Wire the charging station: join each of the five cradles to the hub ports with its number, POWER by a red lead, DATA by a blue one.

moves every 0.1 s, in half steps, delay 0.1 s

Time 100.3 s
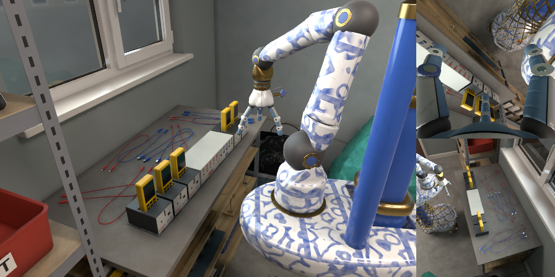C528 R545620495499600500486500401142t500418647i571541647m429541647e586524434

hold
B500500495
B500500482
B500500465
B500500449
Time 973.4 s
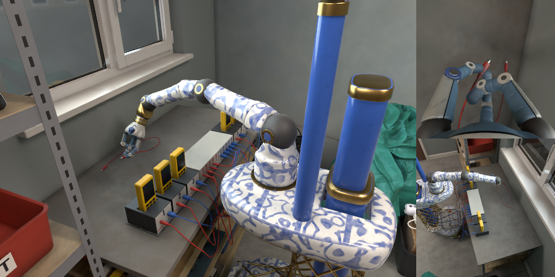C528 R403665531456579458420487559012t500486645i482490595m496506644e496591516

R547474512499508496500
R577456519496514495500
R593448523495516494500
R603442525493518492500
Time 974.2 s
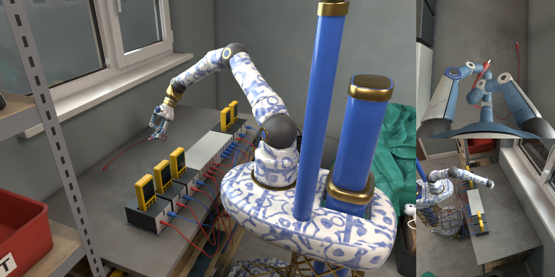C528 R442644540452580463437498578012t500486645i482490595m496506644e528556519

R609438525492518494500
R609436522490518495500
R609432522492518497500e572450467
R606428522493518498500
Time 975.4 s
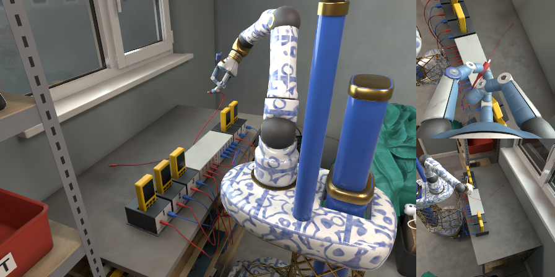C528 R510597550441576472473514595012t500486645i482490595m496506644e560529490

R611478491483522499500
R591534483482522500500
R563586475482520500500
R536612472483516499500
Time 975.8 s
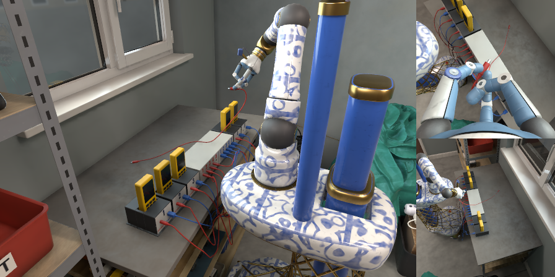C528 R529603546436572473489526596012t500486645i482490595m496506644e565528488

R521620472485514495500e526520528
R512624471485512495500
R506622471486512496500
R501622470488512495500
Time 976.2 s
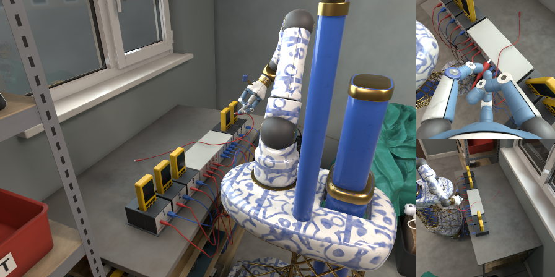C528 R532630539435570471499538593012t500486645i482490595m496506644e571534496

R497622469487514498500
R490620464484518500500
R482614458481522503500
R471600451481524506500e542562549
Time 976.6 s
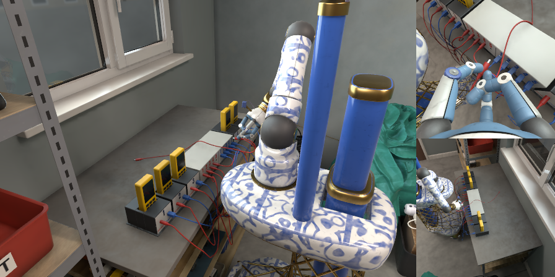C528 R530656531430565471510549586012t500486645i482490595m496506644e578546509

R463584448480526507500
R464560455480526507500
R467540465484520506500
R473524487493512504500
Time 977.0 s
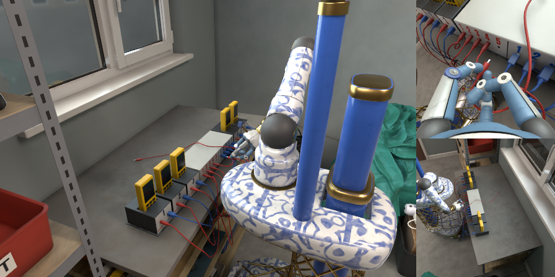C528 R522670522422557475521562575012t500486645i482490595m496506644e586558516

R475512505
R478504511
R484500509
hold
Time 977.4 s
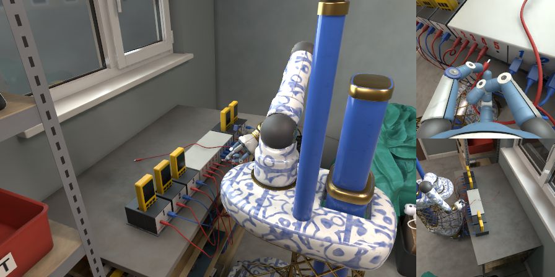C528 R517672523421556476523563575012t500486645i482490595m496506644e585561518

R497500503
R498500501
hold
R500500500
R494508505500498500500
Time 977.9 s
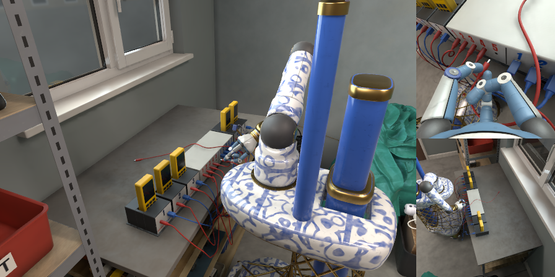C528 R517672524421557477523563575012t500486645i482490595m496506644e585561518

R488514510500496500500
R486510512500496500500
R489502509
R491500505
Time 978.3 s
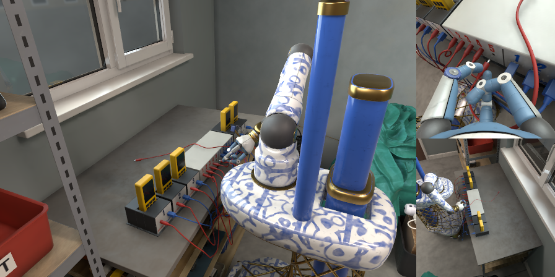C528 R515674525422557475521563575012t500486645i482490595m496506644e583563521

R494500502
R496500501
hold
hold
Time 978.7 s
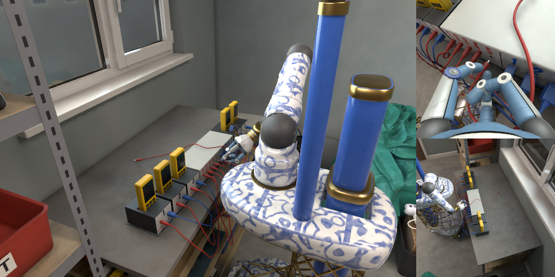C528 R514674526422557475521563575012t500486645i482490595m496506644e582563521

R500500500
hold
R498500501501500504500
R494500502502500506500
R493500504
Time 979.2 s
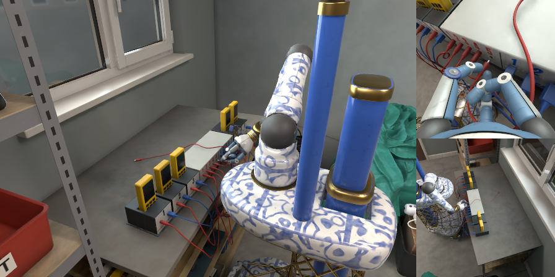C528 R513674526420555475520563575012t500486645i482490595m496506644e583564521

R493500504501500502500
R494500502
R495500504
hold
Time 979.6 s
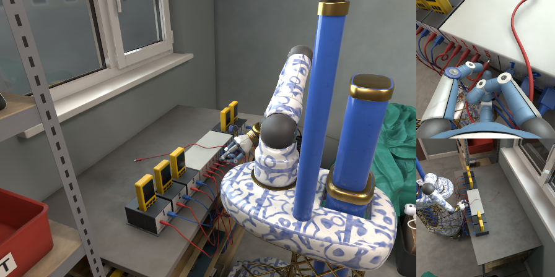C528 R512674527420555476519562576012t500486645i482490595m496505645e583564521

hold
hold
hold
R497502500
R496502501
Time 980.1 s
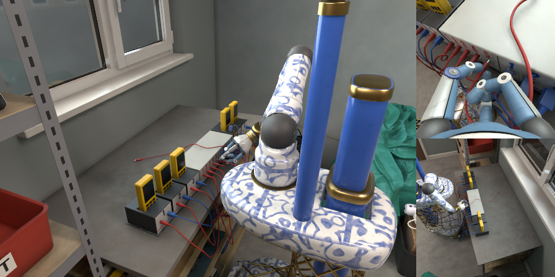C528 R512674527420555476519562576012t500486645i482490595m495505645e583565522

R494500502501498502500
R494500502
R493502504501496504500
R493502504
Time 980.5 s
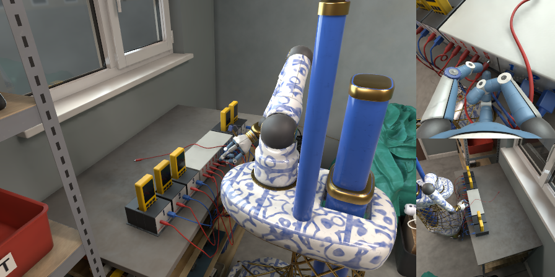C528 R511674527420554475517562577013t500486645i482490595m494504645e583565522

hold
hold
hold
R495502504501496504500
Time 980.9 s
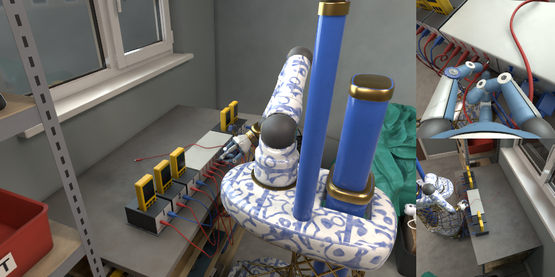C528 R511674527419553474516562577013t500485645i482490595m494504645e583566522

R494504505504492507500
R492504507504492507500
R491502505
R491502505501498502500
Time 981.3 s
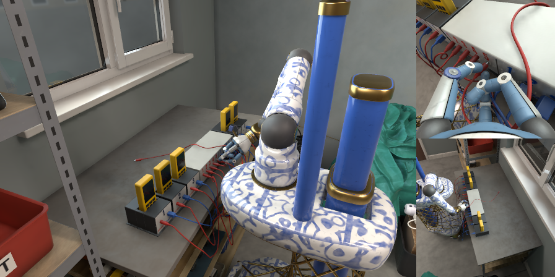C528 R511674528419551471510561579013t500485645i482490595m492503645e583568524

hold
hold
hold
R497502500499504498500
R500500500498506494500
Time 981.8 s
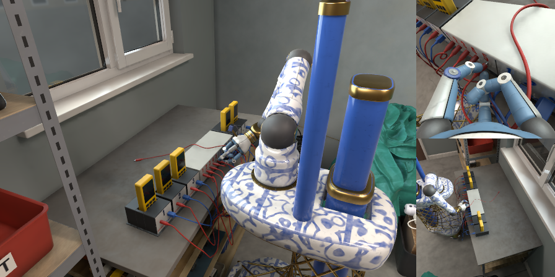C528 R510674528419551471510561579014t500485645i482490595m491502645e583568524

R500500500
R500502500499502498500
hold
hold
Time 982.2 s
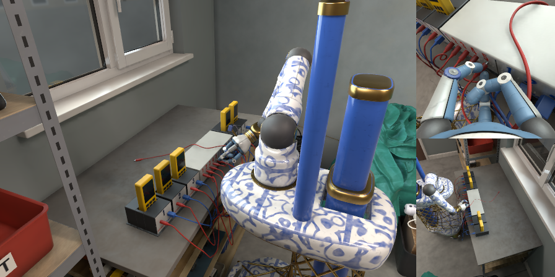C528 R511674528419552473513562578014t500485645i482490595m491502645e583567523

hold
R502502499
R504502499
R507500496
R512500495
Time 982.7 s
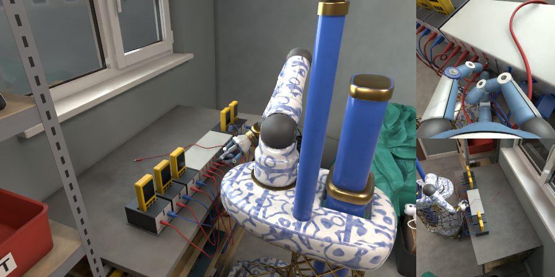C528 R511674528419552473514562578013t500485645i482490595m492502645e583567523

R513498494
R513496494
R515492493
R515490493
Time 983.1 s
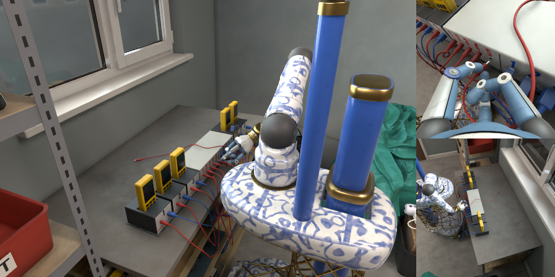C528 R514674526419552473514561578014t500486645i482490595m492502645e584565521

R508492493
R502496499
hold
hold
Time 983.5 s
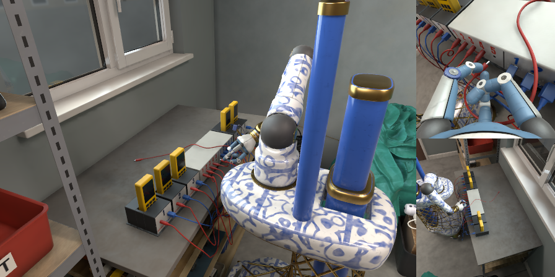C528 R515672525419552473514562578014t500486645i482490595m492502645e585564521

hold
hold
hold
R512484514507500496500
R526466530516502491500
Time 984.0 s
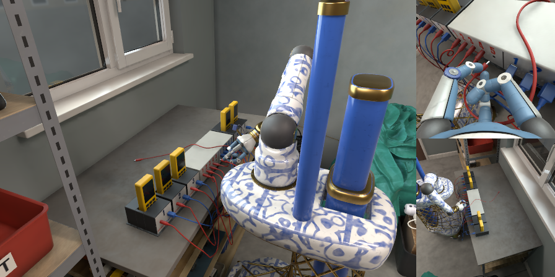C528 R516671527420554474514560579014t500486645i482490595m491502645e585562519

R536450548525504483500
R541442563530504480500
R535444562530504482500
R527454553525502486500
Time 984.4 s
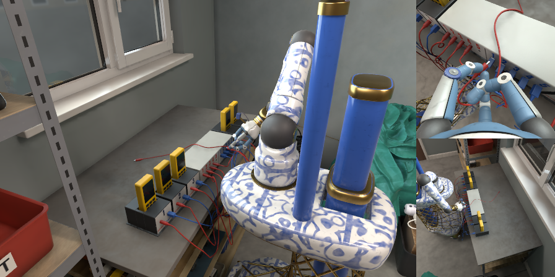C528 R525660539427568489523540589014t500486645i482490595m491502645e580547509

R518466540518502490500
R512478529512502492500
R507488518507502496500
hold
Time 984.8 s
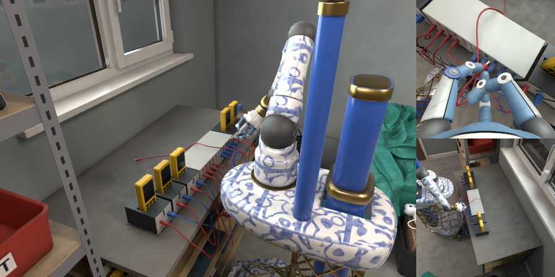C528 R528655546431573496526529592014t500486645i482490595m491502645e578542504

hold
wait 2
B500501500
B500507500
B499518500
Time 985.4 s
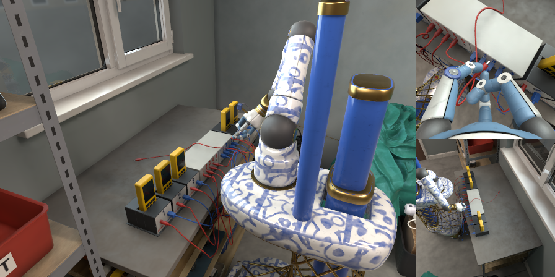C528 R528655545431572497526529592014t500486645i482490595m491502645e577542503

B498530500
B498538500
B498543500
B498543500
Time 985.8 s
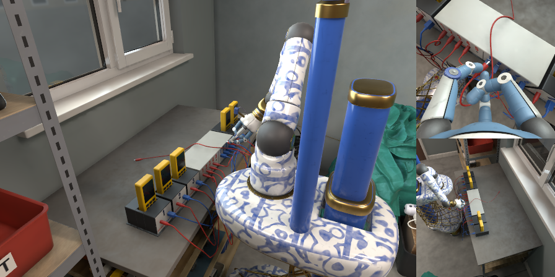C528 R521655531431572497526529592014t500486645i482490595m491502645e571542489

B498538499
B498530499
B499519500
hold
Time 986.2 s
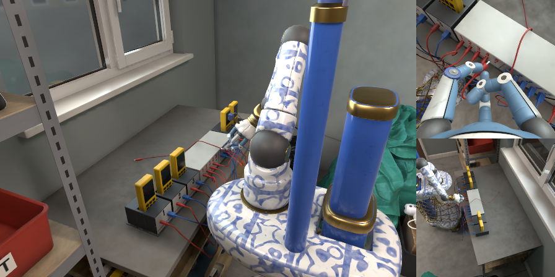C528 R516655518431572497527529592014t500486645i482490595m491502645e566542477

hold
hold
hold
hold
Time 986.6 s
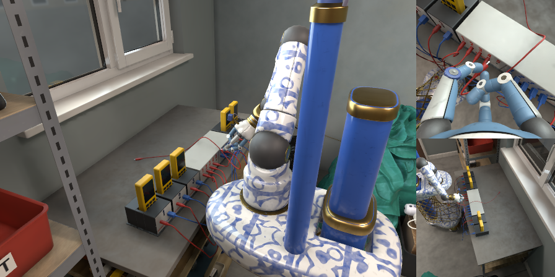C528 R516655519431572497527529592014t500486645i482490595m491502645e566542477

hold
hold
R484492506509500495500
R464484513518500490500
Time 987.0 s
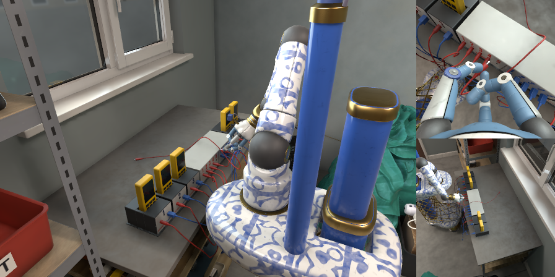C528 R515654519432573499527527593014t500486645i482490595m491502645e565541476

R439482515524502488500
R422484514526504488500
R411492510528506487500
R406498507528506487500
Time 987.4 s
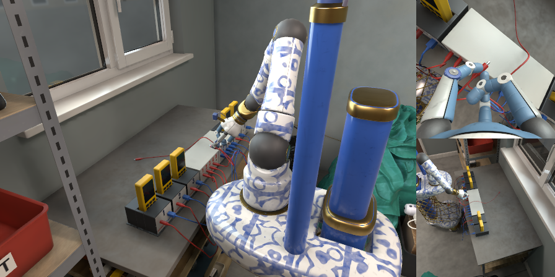C528 R499652523440578515531506595014t500486645i482490595m491502645e557536473

R422506504525504489500
R440510501519504492500
R459506501513504494500e589570545
R471500504509502498500e565562536
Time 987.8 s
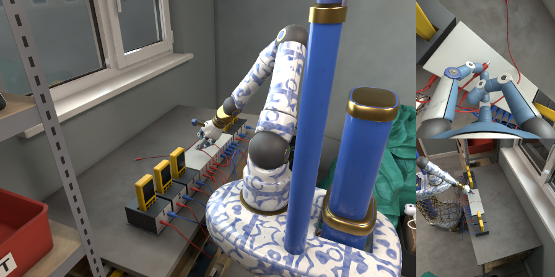C528 R485654524447580527533490594014t500486645i482490595m491502645e567545480

R481500503e535540523
R494500502503500500500e515518508
Re504506502
hold
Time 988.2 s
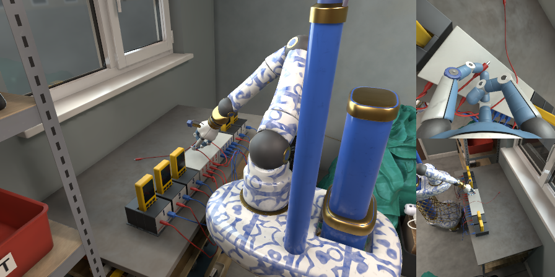C528 R483654524447579530533487594014t500486645i482490595m491502645e572550482

hold
R500514500
R500528500
R500526500
